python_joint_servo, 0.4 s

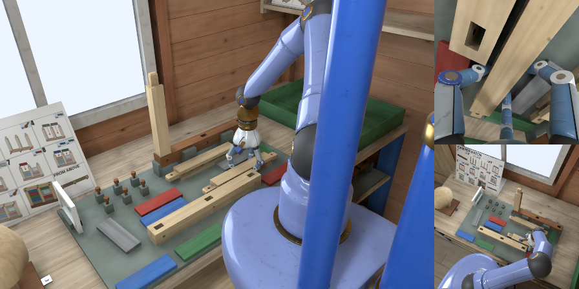R joints 53 54 36 109 -53 36 16, 458 -185 817, 0 0 -100, 100 1 0, 61, tips 0 -37 147, 34 20 147, -34 20 147. Torso joints 581. Base. Camera -272 500 1519, 67 -52 -53, -63 -78 -3
arm.servo_j([0.932, 0.938, 0.627, 1.894, -0.924, 0.629, 0.285])
arm.gripper.move(0.061)
arm.move_thumb(0.000, -0.037, 0.147)
arm.move_index(0.034, 0.020, 0.147)
arm.move_middle(-0.034, 0.020, 0.147)
torso.move(0.581)
base.move(0.000, 0.000, 0.000)

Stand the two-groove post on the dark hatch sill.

arm.gripper.move(0.033)
arm.move_thumb(0.000, -0.017, 0.145)
arm.move_index(0.024, 0.014, 0.146)
arm.move_middle(-0.022, 0.013, 0.146)
